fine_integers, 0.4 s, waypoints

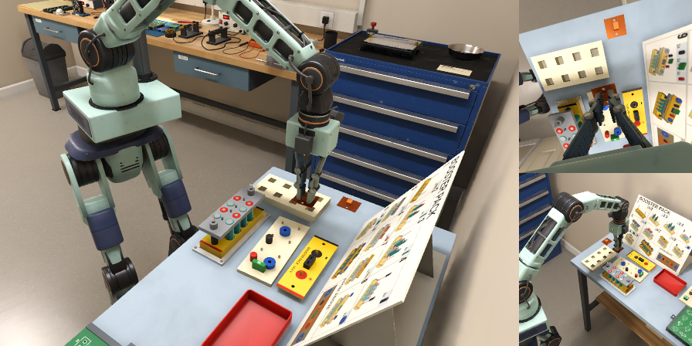R 606 193 956, 1 1 -100, 94 33 1, 12. Base. Camera 1076 -355 1488, -63 54 -56, 64 77 3
60645,19287,95585,18158,25632,183,1157,0,0,0

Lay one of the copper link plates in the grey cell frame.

54636,11444,98273,18359,25569,21,0,-1,4,0
